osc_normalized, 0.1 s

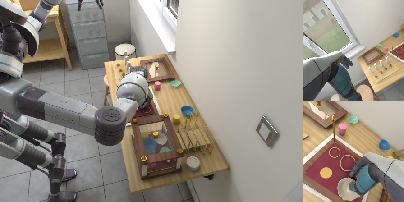R 659 -45 60, -49 -3 -87, 87 3 -49, 19, tips 21 39 153, 34 77 154, 9 81 156. L 474 541 444, 0 0 -100, -100 0 0, 119, tips 21 14 152, 30 -130 154, 6 -130 154. Base. Camera 479 -1037 1067, 19 69 -70, 97 -25 1

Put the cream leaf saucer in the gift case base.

[0.016, 0.004, 0.061, 0.000, 0.000, 0.000, 0.64, 0.000, 0.000, 0.000, 0.000, 0.000, 0.000, -0.005, -0.019, -0.004, 0.000, 0.000, 0.000, 0.000, 0.000, 0.000, -1.00, 0.000, 0.000, 0.000, 0.000, 0.000, 0.000, 0.000, 0.000, 0.000, 0.000, 0.000, 0.000]
